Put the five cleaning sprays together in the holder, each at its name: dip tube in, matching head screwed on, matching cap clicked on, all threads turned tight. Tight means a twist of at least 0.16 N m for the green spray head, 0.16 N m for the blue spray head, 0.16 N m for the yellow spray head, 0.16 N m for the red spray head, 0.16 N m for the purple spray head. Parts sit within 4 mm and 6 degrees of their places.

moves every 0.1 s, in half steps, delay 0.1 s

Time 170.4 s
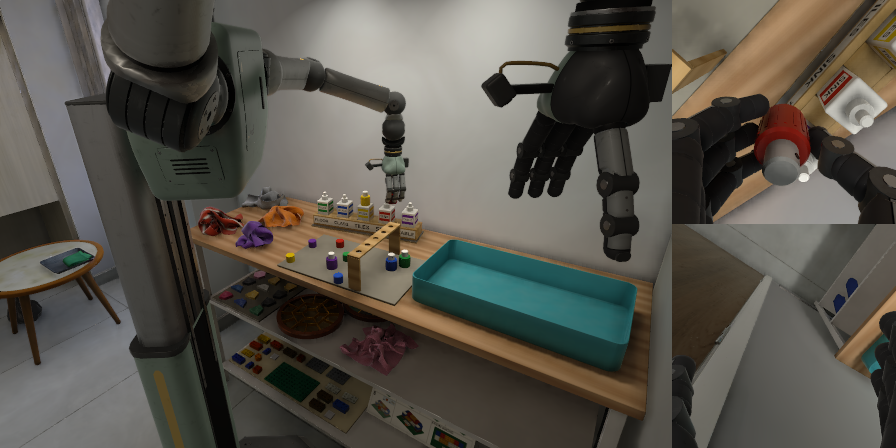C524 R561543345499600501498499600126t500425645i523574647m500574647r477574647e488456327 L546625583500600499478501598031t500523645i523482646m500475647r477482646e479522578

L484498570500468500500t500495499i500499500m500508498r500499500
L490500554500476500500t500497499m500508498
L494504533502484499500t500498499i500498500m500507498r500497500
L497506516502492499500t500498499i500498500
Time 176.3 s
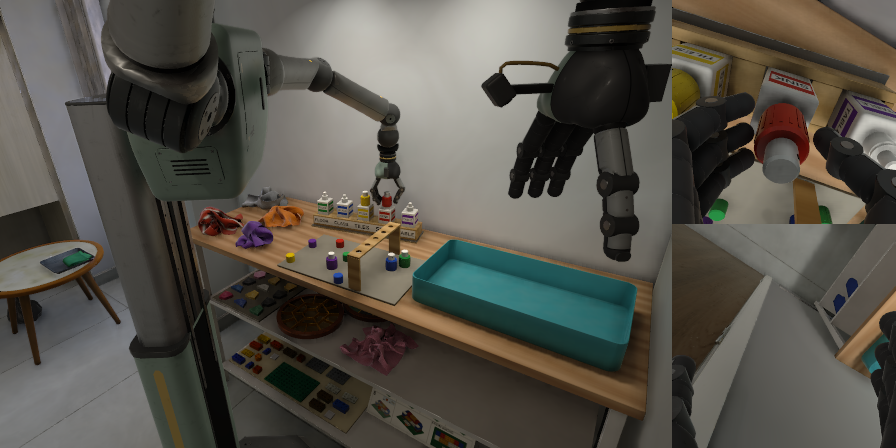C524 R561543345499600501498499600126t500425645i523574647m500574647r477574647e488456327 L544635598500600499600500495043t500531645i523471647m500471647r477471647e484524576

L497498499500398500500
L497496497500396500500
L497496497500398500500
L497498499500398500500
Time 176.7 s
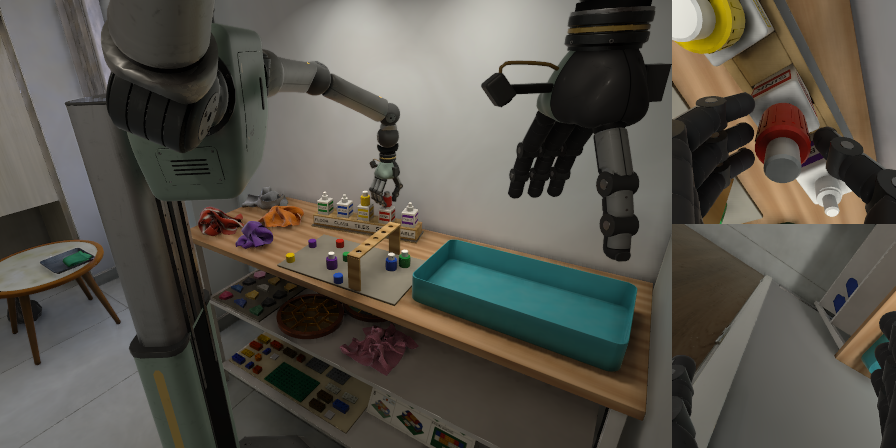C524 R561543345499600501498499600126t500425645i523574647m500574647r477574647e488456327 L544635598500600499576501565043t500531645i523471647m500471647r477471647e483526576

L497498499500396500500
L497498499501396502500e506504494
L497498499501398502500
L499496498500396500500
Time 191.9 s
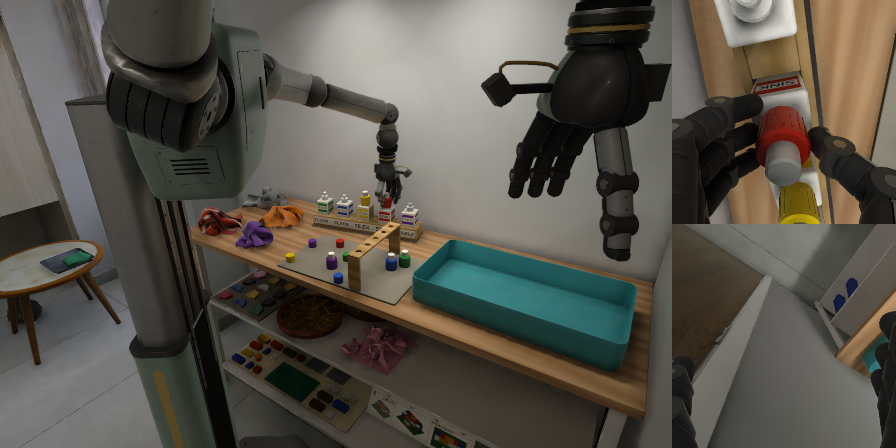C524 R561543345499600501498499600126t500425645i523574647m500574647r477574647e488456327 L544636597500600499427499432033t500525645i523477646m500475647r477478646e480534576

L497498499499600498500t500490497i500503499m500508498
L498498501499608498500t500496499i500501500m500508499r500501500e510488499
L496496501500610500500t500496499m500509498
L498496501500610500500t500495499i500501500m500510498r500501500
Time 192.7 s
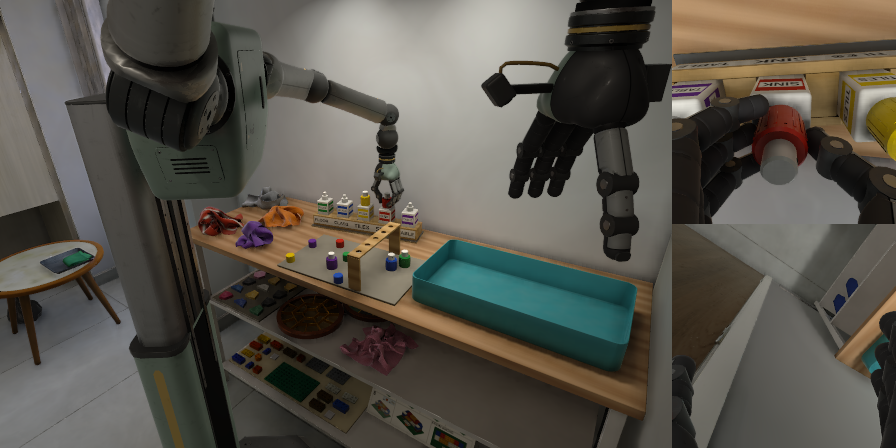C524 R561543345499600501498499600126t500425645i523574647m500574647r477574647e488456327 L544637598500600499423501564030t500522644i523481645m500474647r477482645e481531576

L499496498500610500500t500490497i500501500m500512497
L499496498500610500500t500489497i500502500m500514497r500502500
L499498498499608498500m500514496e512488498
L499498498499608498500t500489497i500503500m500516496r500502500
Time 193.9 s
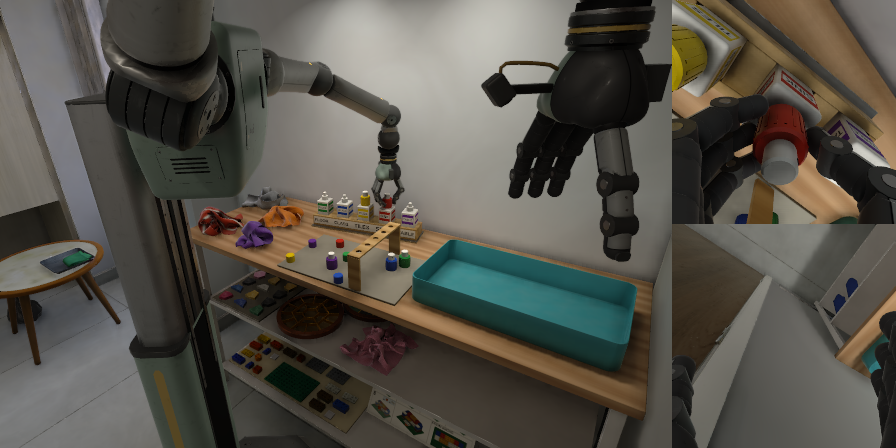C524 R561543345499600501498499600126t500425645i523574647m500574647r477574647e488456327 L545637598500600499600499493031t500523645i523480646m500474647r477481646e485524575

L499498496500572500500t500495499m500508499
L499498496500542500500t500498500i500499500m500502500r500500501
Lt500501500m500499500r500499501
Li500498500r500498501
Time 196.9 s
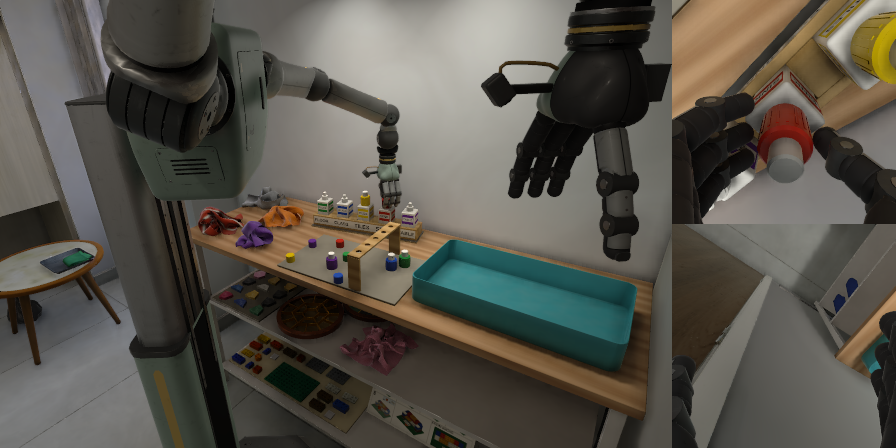C524 R561543345499600501498499600126t500425645i523574647m500574647r477574647e488456327 L544637598500600499464502593043t500530645i523471646m500470647r477471646e482530576

L497498499501394502500
L497498497502394499500
L497498497502392499500e499504498
L497496497500394500500
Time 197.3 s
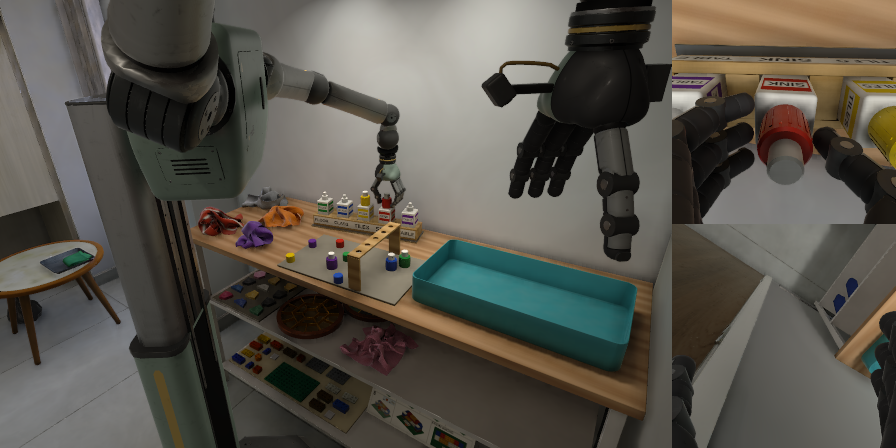C524 R561543345499600501498499600126t500425645i523574647m500574647r477574647e488456327 L544637598500600499405500530043t500530645i523471646m500470647r477471646e481532575

L499496496500394500500
L497498497500394500500
L497498499502396499500t500498500i500502500m500502500r500501500
L497498499500408500500t500494500i500505500m500505500r500505500
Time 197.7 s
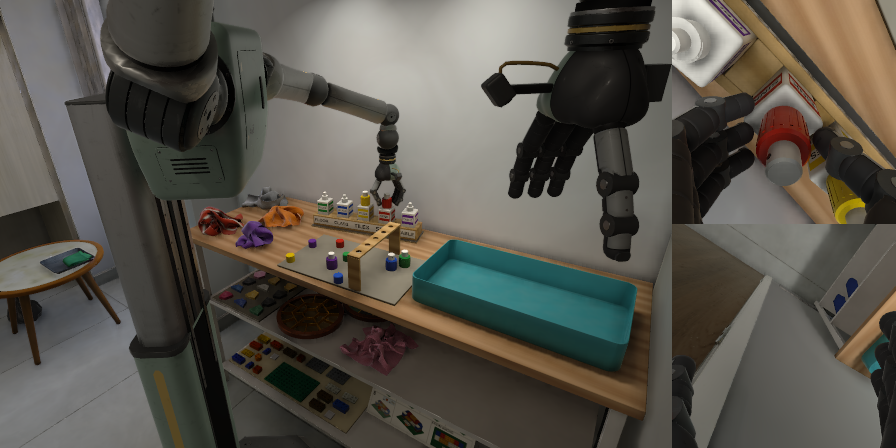C524 R561543345499600501498499600126t500425645i523574647m500574647r477574647e488456327 L544637598500600499411500454042t500530645i523471646m500470647r477471646e481534575

L497498497500428500500m500505500
L497498497500460500500t500494500i500505500m500505500r500505500
Li500505500m500505500r500505500
L499496496500498500500t500491497i500504499m500505499r500504499
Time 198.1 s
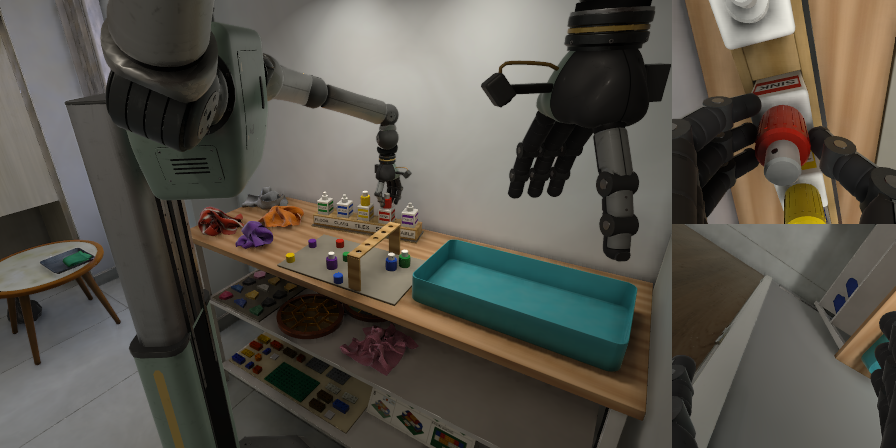C524 R561543345499600501498499600126t500425645i523574647m500574647r477574647e488456327 L544637598500600498432499427033t500525645i523477646m500474647r477477646e480535575

Lt500482493i500508498m500510497r500508498
Lt500474488i500511496m500515495r500511496
L497498499500506500500t500477490i500509497m500517495r500509497
L495498497500528500500t500484494m500521494
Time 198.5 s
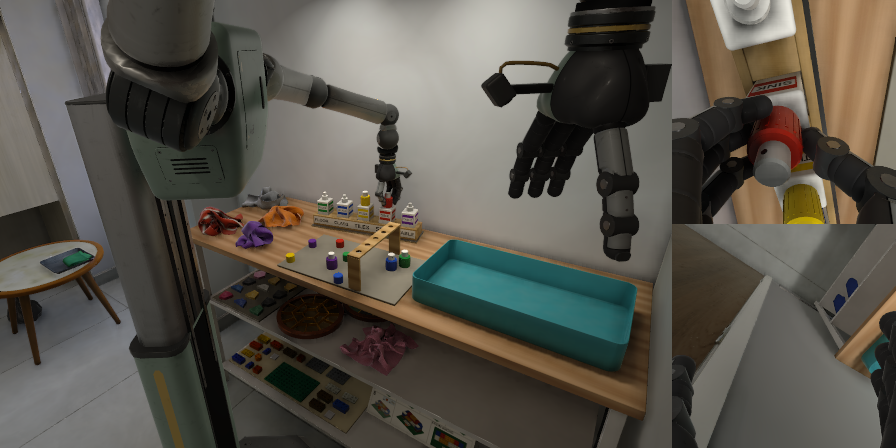C524 R561543345499600501498499600126t500425645i523574647m500574647r477574647e488456327 L544637598500600498431499428030t500518643i523486643m500470647r477484644e481535575

L495496497500554500500t500488496i500501501m500523494r500503500
L495498497500578500500i500500501
L496498499500594500500t500486495e508488499
L496498499500602500500t500485495i500501500
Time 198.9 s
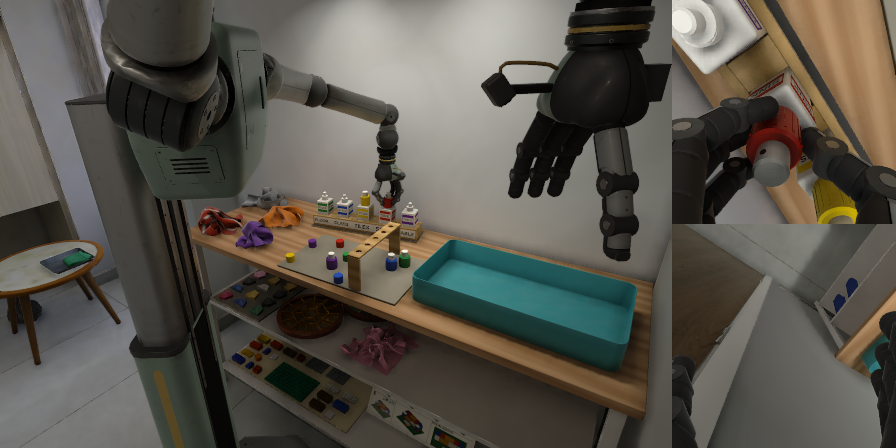C524 R561543345499600501498499600126t500425645i523574647m500574647r477574647e488456327 L544637598500600499407500464030t500519644i523487644m500471647r477485645e480534575

L498498501500602500500t500484494i500502499m500523494r500503499
L498498501498604501500t500483494r500504499
L498498501498604501500t500481492i500503499m500525493r500505498
L498498501500602500500t500479491i500504499m500526492r500506498
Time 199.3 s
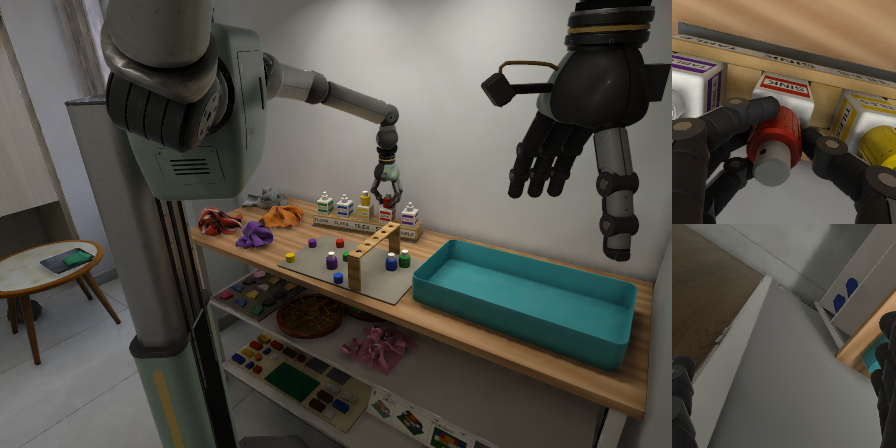C524 R561543345499600501498499600126t500425645i523574647m500574647r477574647e488456327 L543637598500600498412501548030t500519644i523488644m500471647r477485645e481532576

L500498500500602500500t500478491m500527492r500507498
L499498498500604500500t500478490m500528491
L499498498499604498500e512488498
L499498498499604498500
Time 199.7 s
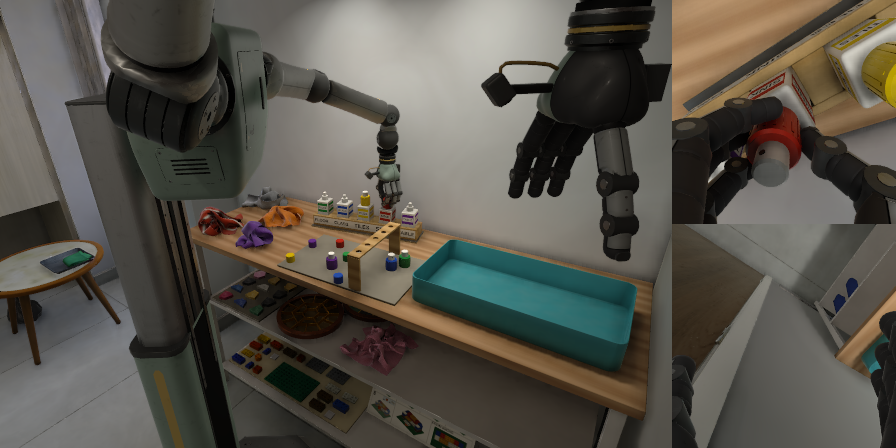C524 R561543345499600501498499600126t500425645i523574647m500574647r477574647e488456327 L544637598500600499470501595029t500518644i523490643m500471647r477486645e482530575

L499498498500604500500
L499498496500602500500
L499498496500602500500
L499498496500604500500
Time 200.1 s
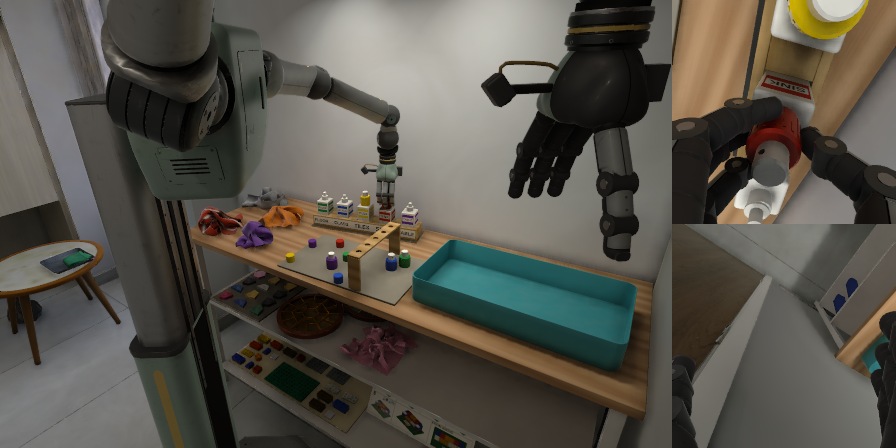C524 R561543345499600501498499600126t500425645i523574647m500574647r477574647e488456327 L544637598500600498536501593029t500518644i523490643m500471647r477486645e483528575

L501498496499604498500
L501498496499604498500
L499498496500604500500
L497496497500594500500
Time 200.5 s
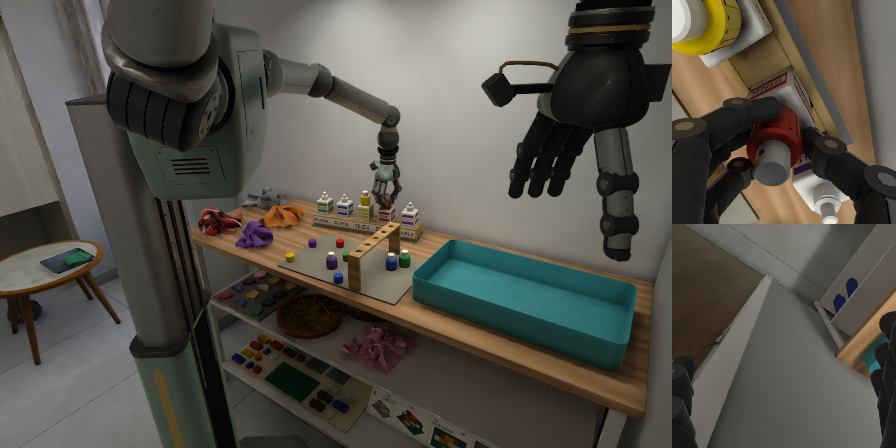C524 R561543345499600501498499600126t500425645i523574647m500574647r477574647e488456327 L545637598500600499594501534029t500518644i523488644m500472647r477489644e485527575

L497496497499582498500t500479491i500505498r500502499e508486498
L495496497499562498500r500498500
L496496499502544499500
L496496499502524499500
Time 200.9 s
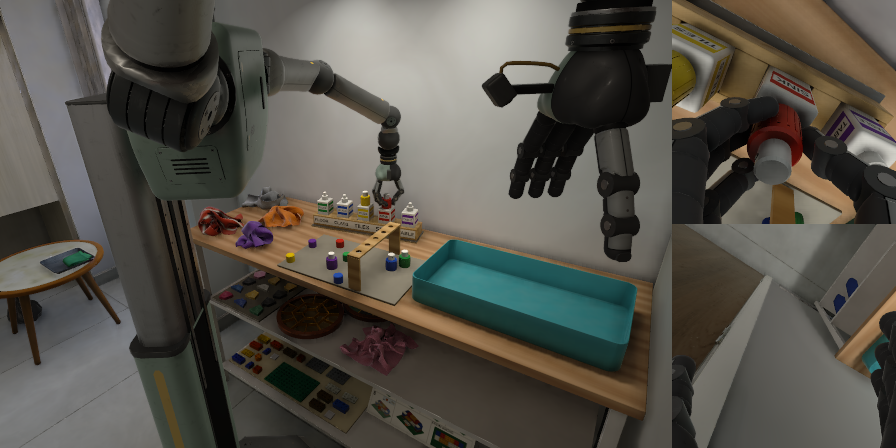C524 R561543345499600501498499600126t500425645i523574647m500574647r477574647e488456327 L545637598500600499599500488029t500518644i523487644m500472648r477492643e486524575

L496496499500510500500t500478490i500508497m500529490
hold
hold
Lt500483493i500506498m500523493
Lt500494498i500502499m500508498r500499500
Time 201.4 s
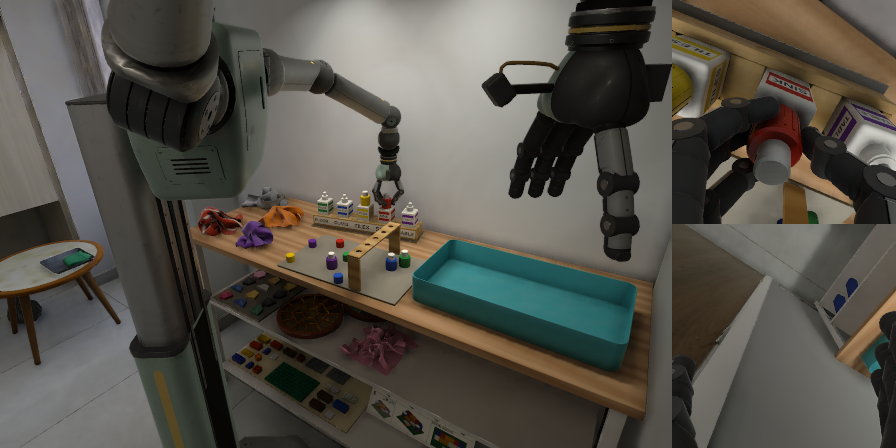C524 R561543345499600501498499600126t500425645i523574647m500574647r477574647e488456327 L545637598500600499599500484029t500518644i523488644m500472648r477492642e486524575

Lt500501500i500499500m500499500
hold
Lt500501500i500499500m500499500r500498501
Li500499500r500497501
Lt500503500i500497500m500498500r500495501
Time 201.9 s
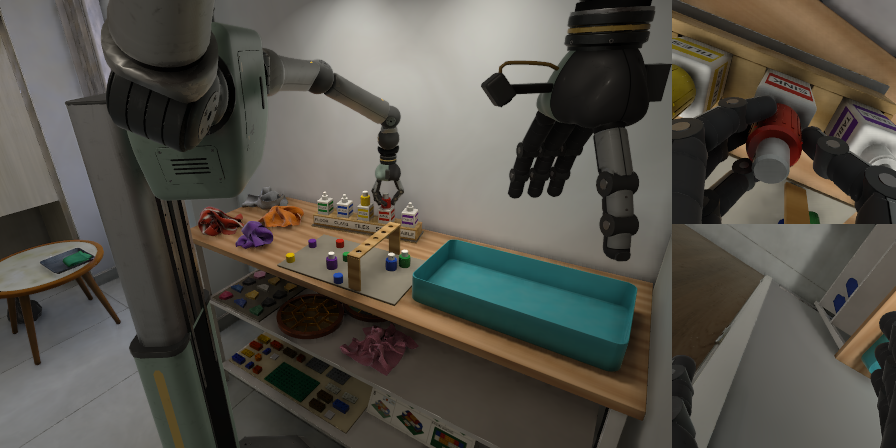C524 R561543345499600501498499600126t500425645i523574647m500574647r477574647e488456327 L544637598500600499599500484033t500520644i523485645m500469648r477493642e485524575

Lt500508500i500490500m500495499r500485502
Lt500511500i500484501m500492499r500478503
Li500483501m500494498r500473503
Li500490501m500499499r500484502
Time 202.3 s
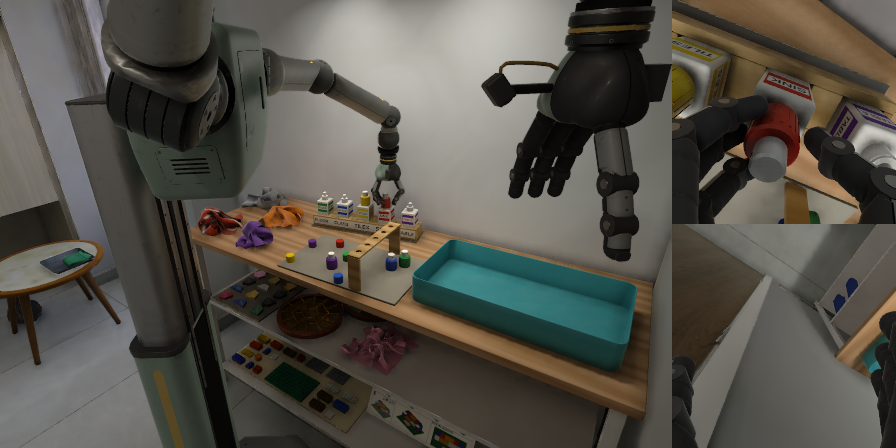C524 R561543345499600501498499600126t500425645i523574647m500574647r477574647e488456327 L544637598500600499599500484046t500527644i523475645m500464647r477478645e485524575

Li500498501m500502500r500495501
L497496499m500504501r500502501
L497480497r500504501
L497464497500498500500m500504500
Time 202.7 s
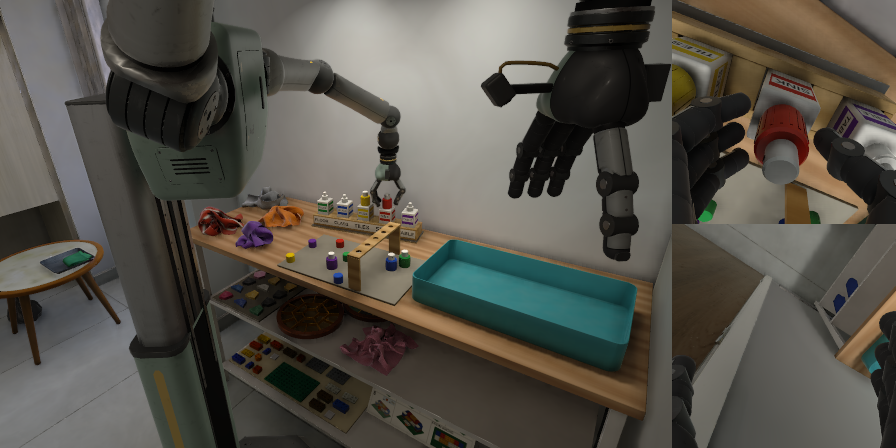C524 R561543345499600501498499600126t500425645i523574647m500574647r477574647e488456327 L544637598500600499599500484049t500531644i523469646m500464647r477468646e485524575

L497452497500492500500
L493452492500486500500t500501501i500499501r500499500
L478468471500478500500m500502500r500499500
L462488453500472500500
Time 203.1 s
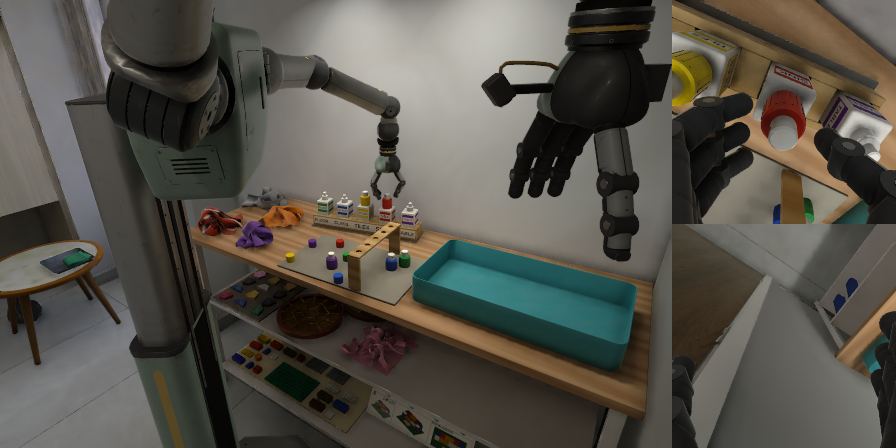C524 R561543345499600501498499600126t500425645i523574647m500574647r477574647e488456327 L544628597500600499600500491046t500532645i523469647m500468647r477470647e479520578

L450498440500466500500
L443498434500462500500
L442498430500462500500
L442498430500462500500
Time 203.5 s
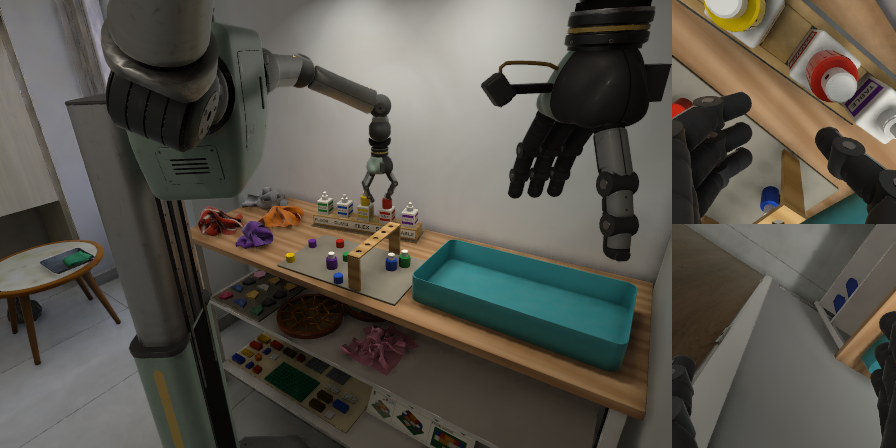C524 R561543345499600501498499600126t500425645i523574647m500574647r477574647e488456327 L535627586500600499599500513046t500532645i523469647m500469647r477469647e469519581

L445498431500462500500
L444498430498462501500
L444498430498462501500
L442500430498460501500
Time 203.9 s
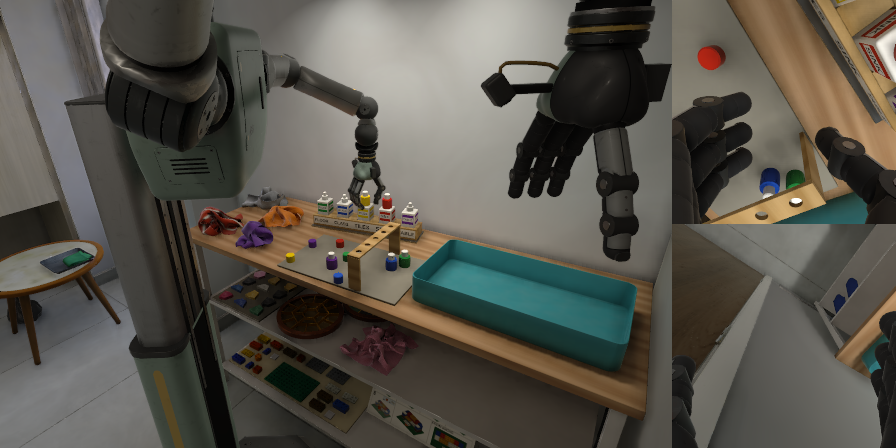C524 R561543345499600501498499600126t500425645i523574647m500574647r477574647e488456327 L521627569500600499590500544046t500532645i523469647m500469647r477469647e457519583

L443502432500460500500
L445504433500462500500
L445506431498462501500
L443512432498462501500
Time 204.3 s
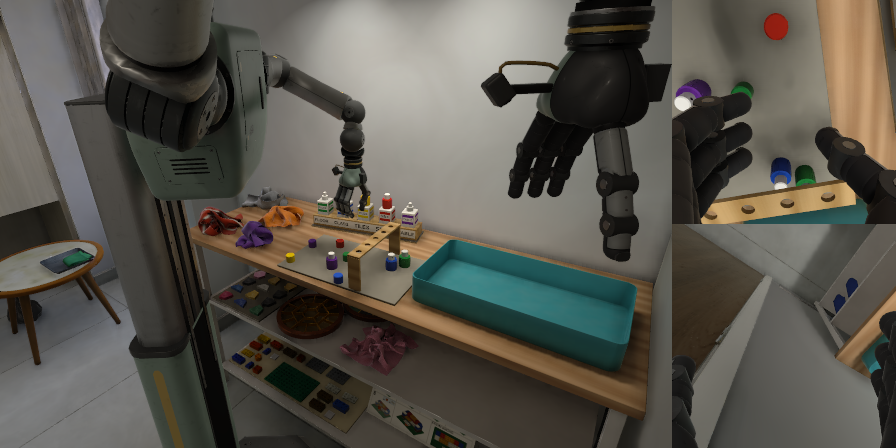C524 R561543345499600501498499600126t500425645i523574647m500574647r477574647e488456327 L511628556501600499576500565046t500532645i523469647m500469647r477469647e452519584

L445518433500462500500
L449526437500462500500
L450538440500462500500
L457548449500462500500
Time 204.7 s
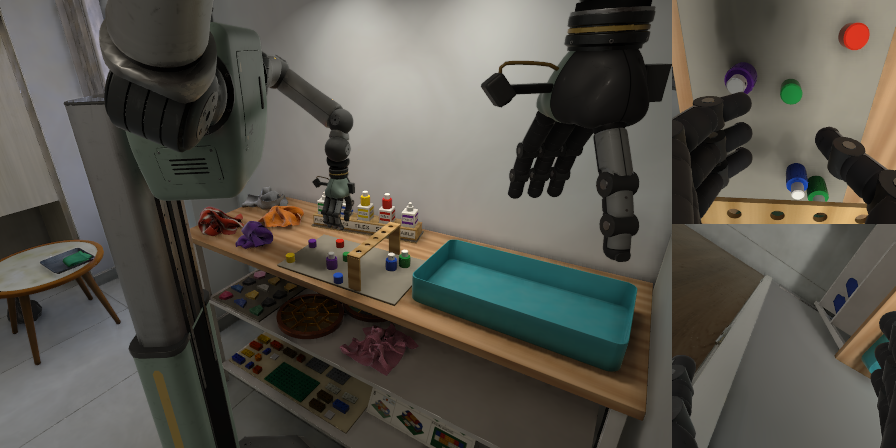C524 R561543345499600501498499600126t500425645i523574647m500574647r477574647e488456327 L498633540501600499551500586046t500532645i523469647m500469647r477469647e453521583

L470554463498466501500
L481556479498470501500
L491546490500478500500
L495532497500486500500
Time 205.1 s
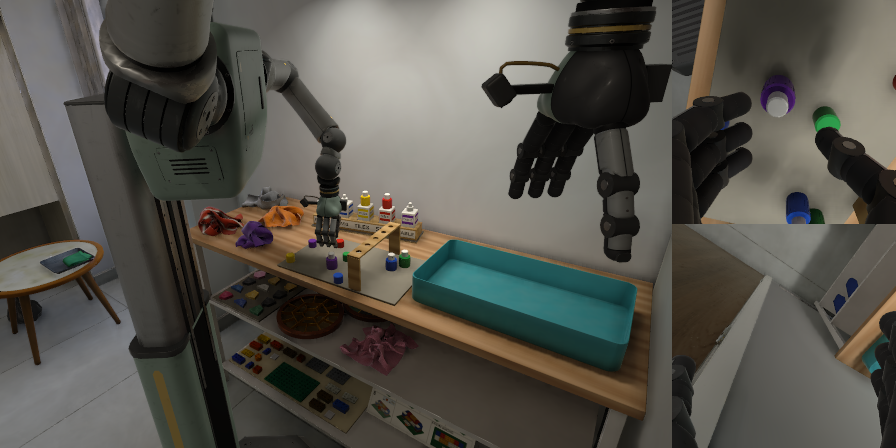C524 R561543344499600501498499600126t500425645i523574647m500574647r477574647e488456327 L493644533500600499531501595045t500532645i523469647m500469647r477469647e459524583

L497514499500492500500
hold
hold
hold
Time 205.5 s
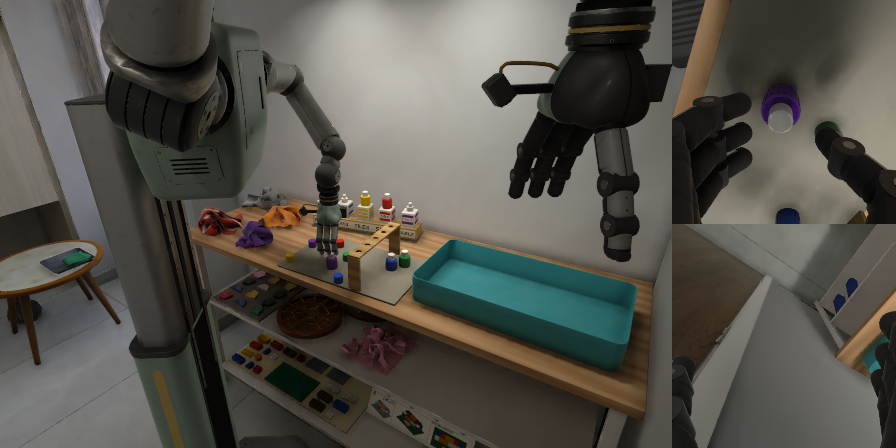C524 R561543345499600501498499600126t500425645i523574647m500574647r477574647e488456327 L492648533500600499523501597045t500532645i523469647m500469647r477469647e462526582

hold
hold
L500500500
hold
L498500501
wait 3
